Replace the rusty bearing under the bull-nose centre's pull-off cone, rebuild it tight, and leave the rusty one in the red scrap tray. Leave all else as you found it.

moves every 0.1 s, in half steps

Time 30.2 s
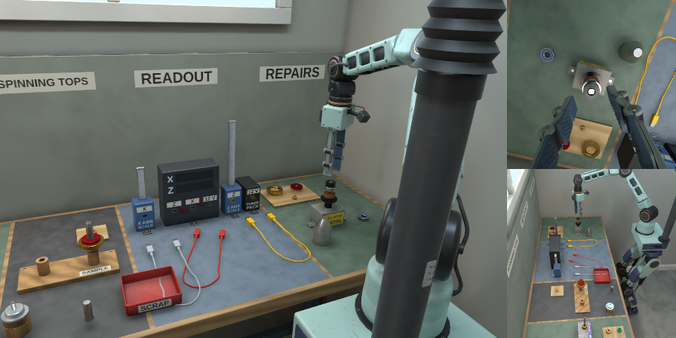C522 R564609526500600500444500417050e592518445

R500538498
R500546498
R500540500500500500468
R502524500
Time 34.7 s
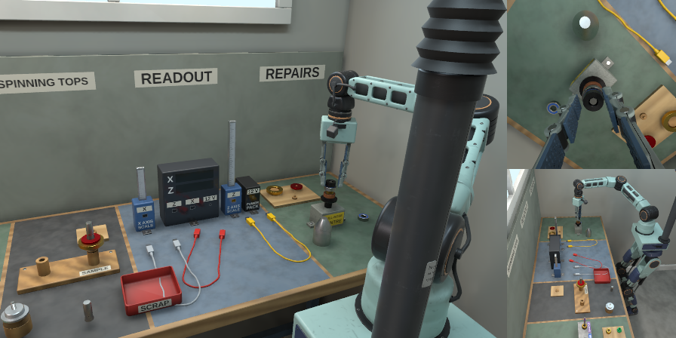C522 R564619525500600500403500522037e618553455

R498500502500612500500
R498500500500612500500
R500500500500610500500e493482497
R500498500500610500500
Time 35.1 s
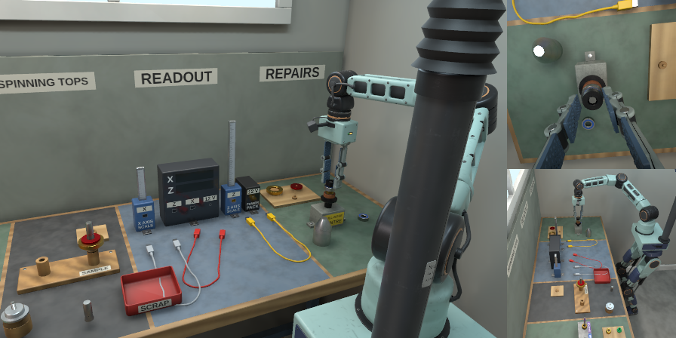C522 R564619525500600500451500587037e616547454

R500500502500612500500
R500500500500612500500
R500500500500610500500
R500498500500612500500e489478496
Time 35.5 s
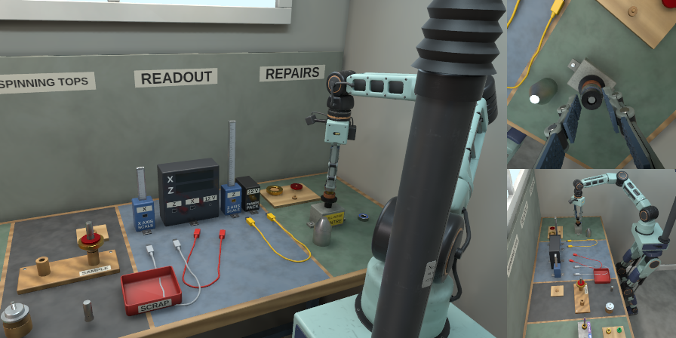C522 R564619525500600500533500595037e613542453

R500498502500610500500
R500500500500612500500
R500500500500612500500
R500500498500610500500
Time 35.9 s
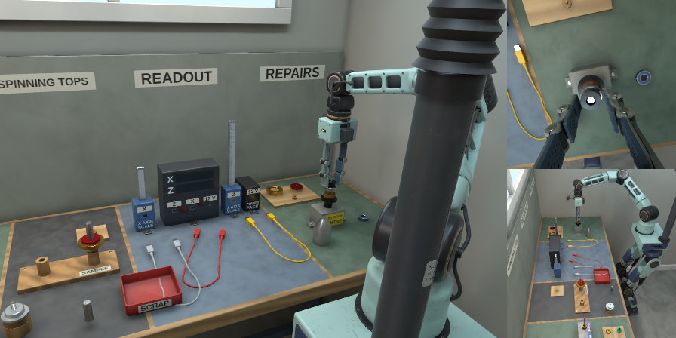C522 R564619525500600500592500540037e610536451

R500500500500612498500e483476493
R500498500500610498500
R500500500500612500500
R500500500500612500500
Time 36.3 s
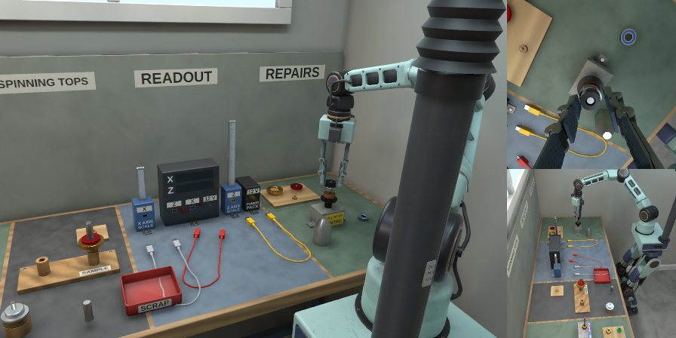C522 R564619525500600500591500458037e606531450

R500500500500612500500
R500498500500612500500
R500498500500610500500
R500500500500604500484e479482494
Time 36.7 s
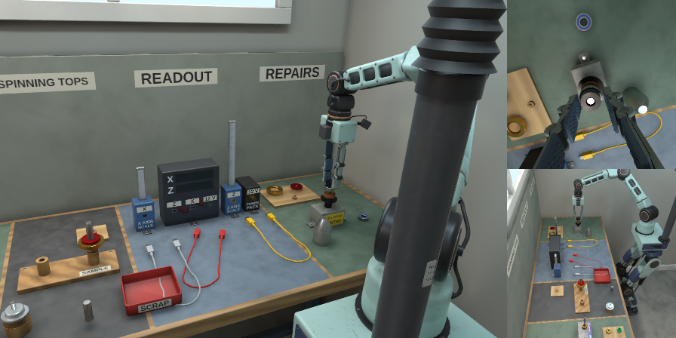C522 R564619525500600500530500405037e600525448

R500500500500568500500
R500500500500524500500
R500500498500464500500
R500500498500414500500
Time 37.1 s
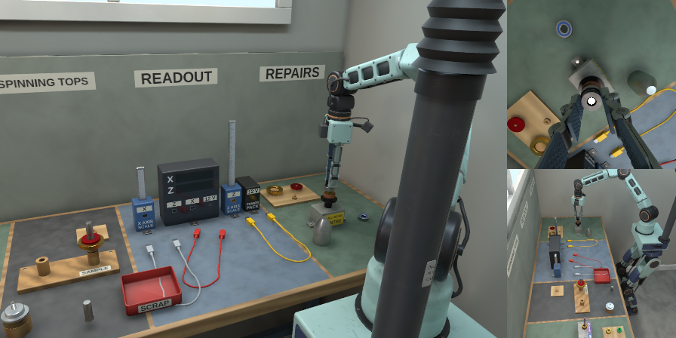C522 R564619526500600500511500401029e599525448

R500500498500390500500
R500500498500388500500e529526508
R500500498500388500500
R500500498500386500500
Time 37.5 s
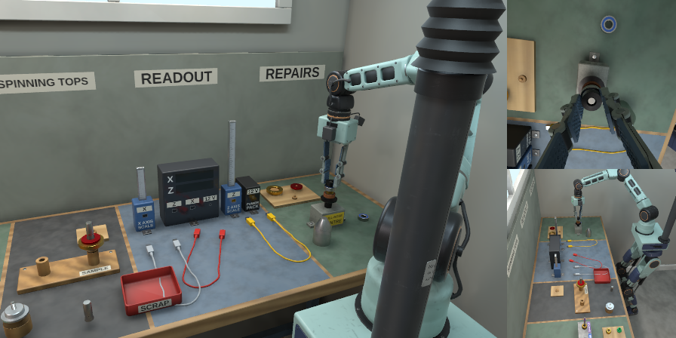C522 R564619526500600500580500440029e605530449

R500500498500386500500
R502500498500388500500
R503500496500388500500e525532509
R503500496500388500500
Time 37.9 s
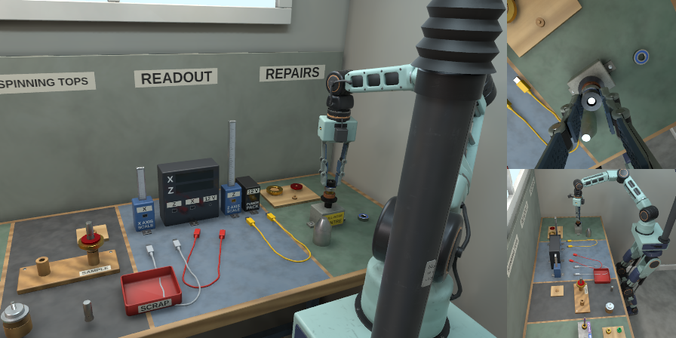C522 R564619526500600500598500520029e609535451

R503500496498388500500
R503500496498388500500
R503500496500388500500
R503500496500388500500
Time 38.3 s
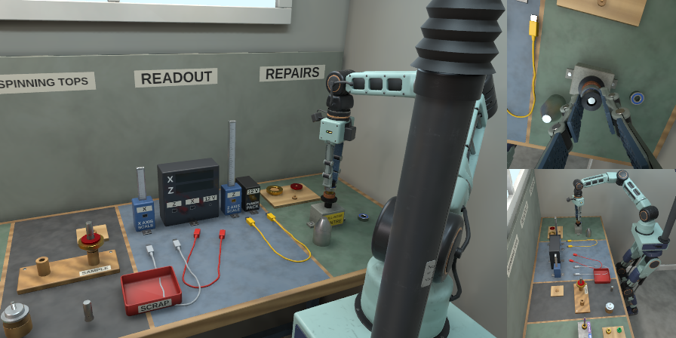C522 R564619526500600500551500586029e613541452

R503500496498388500500e515532509
R502500498498388500500
R504500499500388500500
R504500499500390500500
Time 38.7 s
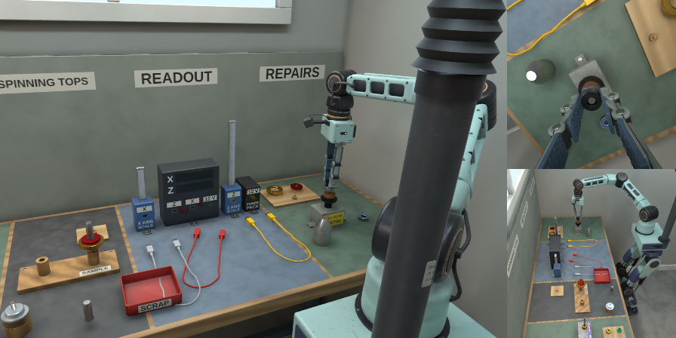C522 R564618526500600500470500595029e616546454

R504500499498388500500
R502500498500390500500e509528508
R502502498500388500500
R502502498500388500500
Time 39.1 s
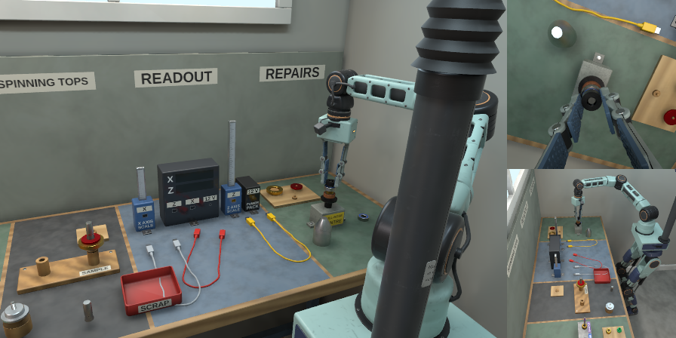C522 R564618526500600500409500542029e617552455

R502502498500388500500
R502502498498396500500
R502502498498434500500
R502502498500476500500
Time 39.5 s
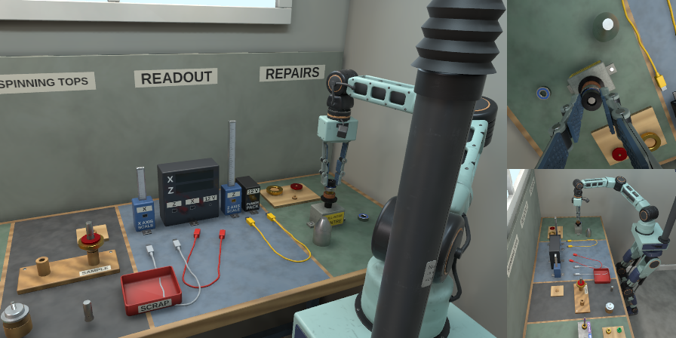C522 R564618526500600500403500474029e618554456

hold
hold
R500500500500500500500
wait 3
R502500498500498500510
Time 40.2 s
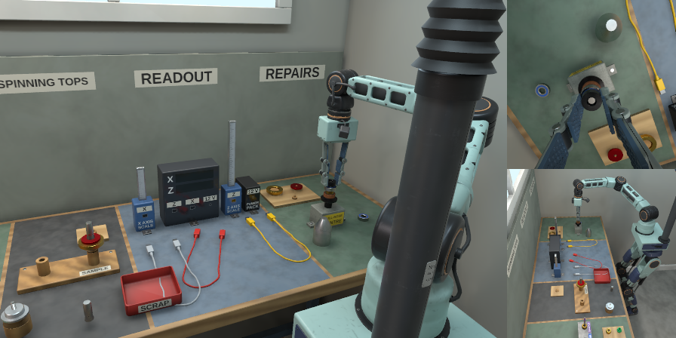C522 R564618526500600500404500471029e618555456

R502502498498502500507
R500500500498540500500
R498500502500586500500
R498500502500608498500
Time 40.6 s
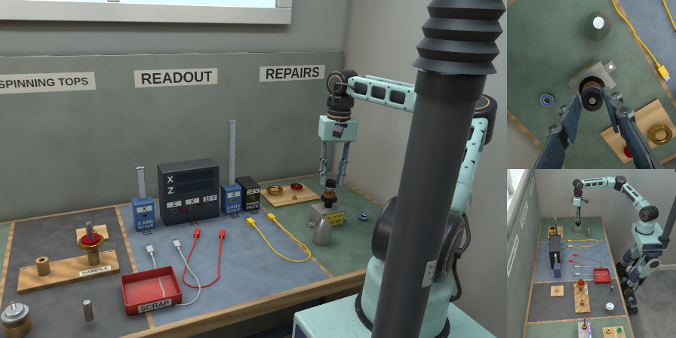C522 R564618526500600500400500502036e617553455

R500500500500612500500e494482497
R500500502502610500500
R502500502500610500500
R500498502500612500500
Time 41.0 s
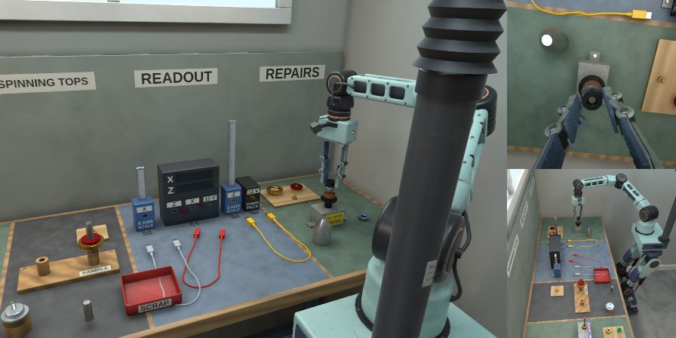C522 R564618526500600500434500575036e616548454

R500500500500612500500e493480495
R502500500500610500500
R502500500500610500500
R500498500500612500500
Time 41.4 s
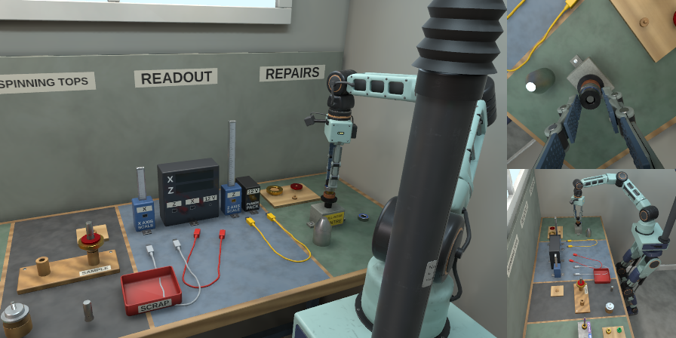C522 R564618526500600500512500599036e614543453

R500500500500610500500
R500500500500612498500e487478493
R502500500500612498500
R500500500500610500500
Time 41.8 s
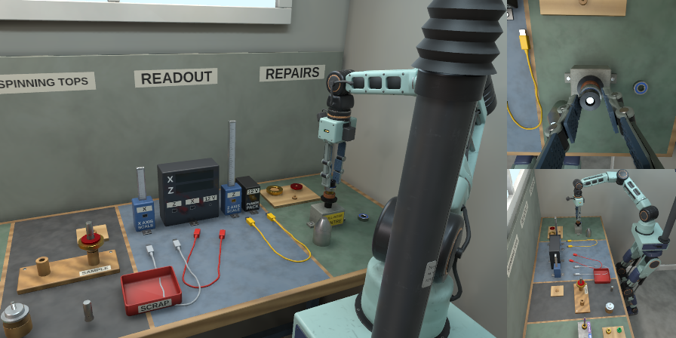C522 R564619526500600500582500558036e611538452

R502498498500610500500
R500498498500612500500
R498500498500612500500
R500500500500610498500
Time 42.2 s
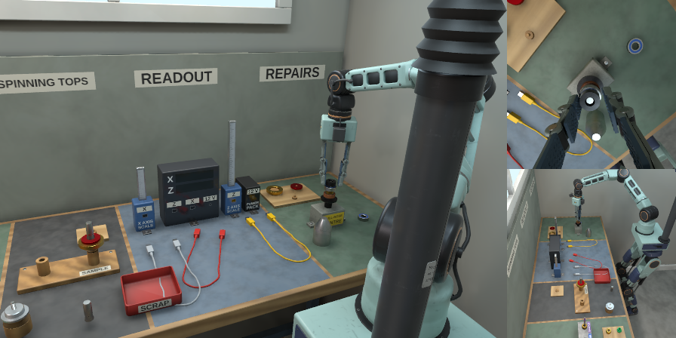C522 R565618525500600499598500478036e606531450

R500500500500610498500e481478494
R498498500500612500500
R500500498500612500500
R498500500500610500500
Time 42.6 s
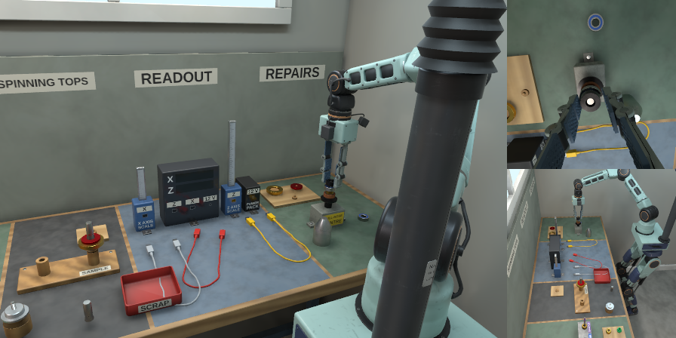C522 R565618525500600500549500413036e601526449

R498500500500602500485
R500498500500568500500
R500498500500524500500
R502500498500464498500
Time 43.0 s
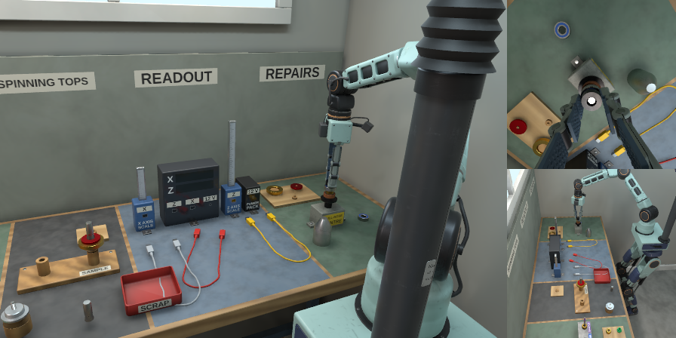C522 R564619526500600500500500400029e597523448

R502500498500412500500
R502500498500390500500e531526506
R502500498500386500500
R504500499500386500500
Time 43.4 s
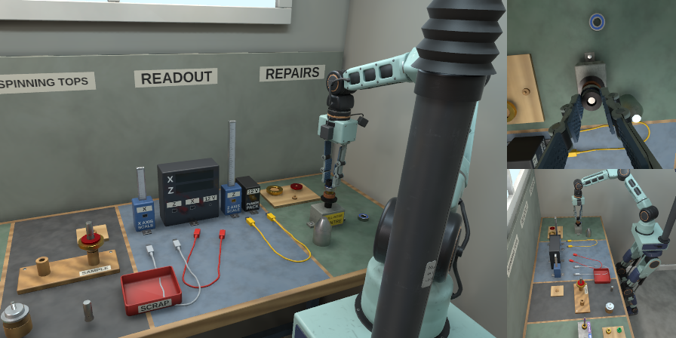C522 R564618526500600500566500425029e602528449

R504500499500388500490
R504500499500388500500
R504500501500388500500
R504500501500388500500e527532509
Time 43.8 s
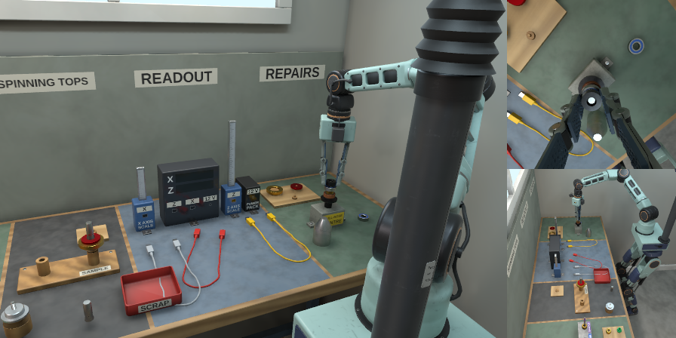C522 R564618526500600500600500498029e607533450

R504500501500386500500
R504500501500388500500
R504500501500388500500
R504500501500388500500
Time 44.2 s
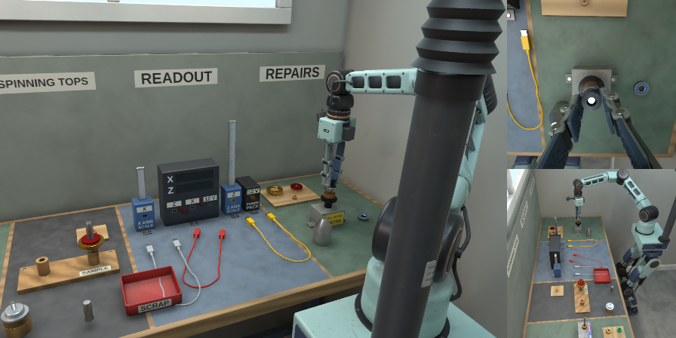C522 R564618526500600500568500574029e612539452

R504500501500388500500
R504500501500388500500e514532511
R504500503500388500500
R504500503500388500500
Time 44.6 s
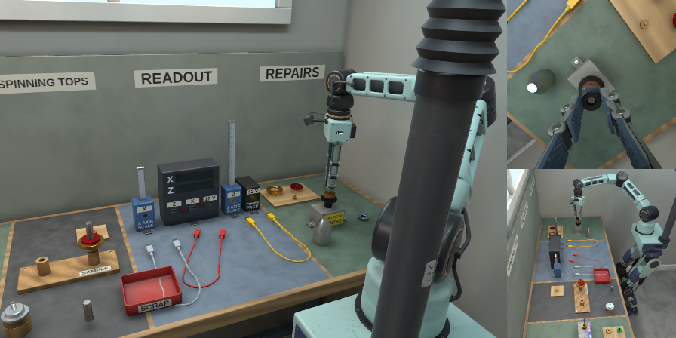C522 R564618526500600500491500600029e615544453

R502500502500388500500
R502500500500390500500
R502500500500388500500e509528508
R502500500500388500500
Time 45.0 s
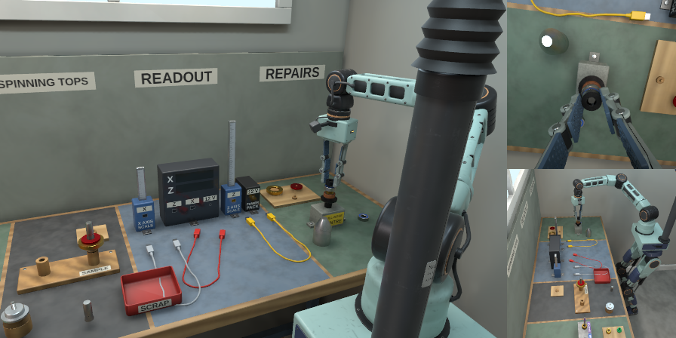C522 R564618526500600500420500560029e616549455

R502500500500388500500
R502500500500390500500
R502500500500396500500
R500500500500434500500
